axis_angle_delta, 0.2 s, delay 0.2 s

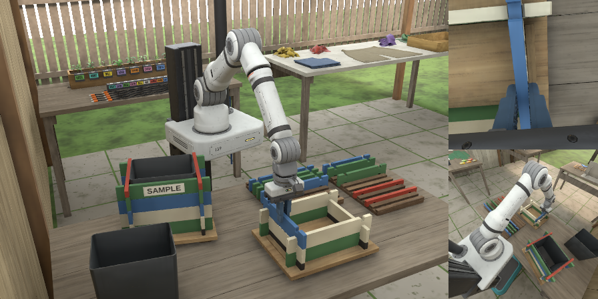R 648 -113 144, 0 0 -100, -18 -98 0, 11. Base. Camera 1488 -856 880, -77 49 -41, 55 83 -3

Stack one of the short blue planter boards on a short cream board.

position: 0.0 0.0 -0.3; rotation: -0.07 0.02 -1.00 0.5; gripper: 2.4
base: 0.0 0.0 0.0
